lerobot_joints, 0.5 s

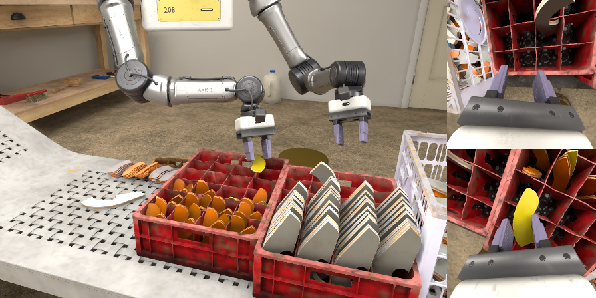R joints 40 -3 -69 74 13 -81 -115, 510 107 454, 43 2 -90, 4 -100 0, 36. L joints 18 26 -10 93 30 -76 141, 578 333 505, 49 -11 -87, -68 -67 -30, 48. Torso joints 43. Base. Camera 1337 -189 825, -90 22 -37, 24 97 0
{"right_j1.pos": 39.5, "right_j2.pos": -2.9, "right_j3.pos": -69.0, "right_j4.pos": 74.3, "right_j5.pos": 12.7, "right_j6.pos": -81.4, "right_j7.pos": -115.3, "right_grip.pos": 39, "left_j1.pos": 18.3, "left_j2.pos": 26.1, "left_j3.pos": -9.6, "left_j4.pos": 92.9, "left_j5.pos": 30.0, "left_j6.pos": -76.3, "left_j7.pos": 140.8, "left_grip.pos": 51, "t1.pos": 42.8, "forward.pos": 0.0, "left.pos": 0.0, "turn_left.pos": 0.0}

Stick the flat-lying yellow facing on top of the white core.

{"right_j1.pos": 39.8, "right_j2.pos": -2.8, "right_j3.pos": -68.0, "right_j4.pos": 76.7, "right_j5.pos": 12.8, "right_j6.pos": -84.0, "right_j7.pos": -115.5, "right_grip.pos": 36, "left_j1.pos": 18.3, "left_j2.pos": 26.1, "left_j3.pos": -9.7, "left_j4.pos": 92.8, "left_j5.pos": 29.9, "left_j6.pos": -76.3, "left_j7.pos": 140.8, "left_grip.pos": 51, "t1.pos": 43.0, "forward.pos": 0.0, "left.pos": 0.0, "turn_left.pos": 0.0}
